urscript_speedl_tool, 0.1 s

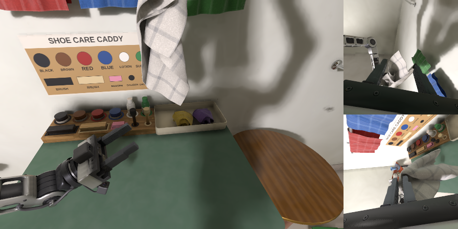R -7 -58 318, -74 59 33, 64 76 8, 12. L -102 281 281, 84 -40 37, -41 0 91, 60. Base. Head -10 37. Camera 1264, 0 60 80, 100 0 0

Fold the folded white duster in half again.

speedl(in_tool([0.000, 0.000, 0.000, 0.00, 0.00, 0.00]), a=5) # right
rq_move(233) # right
speedl(in_tool([0.006, 0.003, 0.009, 0.00, -0.04, -0.06]), a=5) # left
rq_move(116) # left
set_base([0.000, 0.000, 0.00])
set_head([0.00, 0.00])
